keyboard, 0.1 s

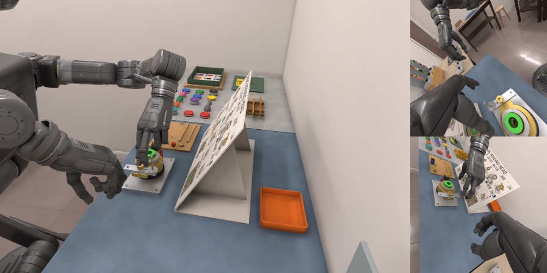R -191 370 413, 0 100 1, 82 0 57, 22, tips 15 28 125, 23 65 125, 6 65 126, -10 40 66, -21 39 59. L -125 399 617, 1 100 -1, 25 0 97, 96, tips 16 11 123, 23 -103 125, 5 -101 126, -10 -40 66, -21 -39 60. Base. Camera 533, 2 50 87, 100 -3 0

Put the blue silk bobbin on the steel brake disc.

R> x1
